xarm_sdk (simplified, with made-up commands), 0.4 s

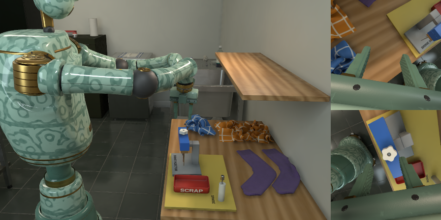R 531 10 257, -1 10 -99, 95 -32 -4, 48. L 616 277 256, 31 -51 -80, -84 -55 2, 56. Base. Camera 312 -1067 696, 12 93 -35, 99 -13 0
right.set_servo_cartesian([531.4, 10.2, 256.5, -177.8, -5.5, 71.3])
right.set_gripper_position(371)
left.set_servo_cartesian([615.5, 277.4, 255.8, 178.4, -36.7, -55.8])
left.set_gripper_position(431)
base.move(0.0, 0.0, 0.0)

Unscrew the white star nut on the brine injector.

right.set_servo_cartesian([536.9, 15.7, 241.7, -179.8, 0.1, 45.3])
left.set_servo_cartesian([640.1, 268.1, 241.1, 179.6, -37.5, -62.0])
base.move(-0.1, 0.0, 0.0)
